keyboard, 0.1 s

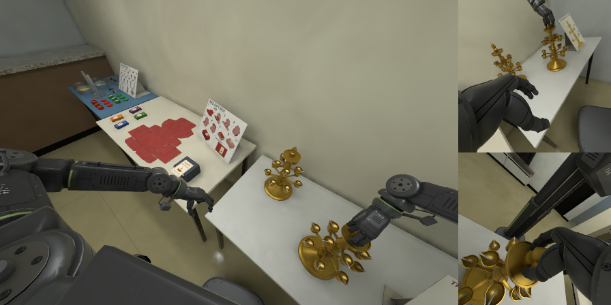R 414 545 151, -1 100 1, -80 0 -60, 34, tips 13 16 104, 20 63 105, 6 62 105, -8 34 56, -18 33 50. L -103 559 238, 13 94 -32, -93 0 -37, 50, tips 13 -8 105, 20 -70 105, 5 -71 105, -8 -34 55, -18 -33 50. Base. Camera 1583, 0 72 70, 100 0 0

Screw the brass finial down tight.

R> x1 L> a1 w1
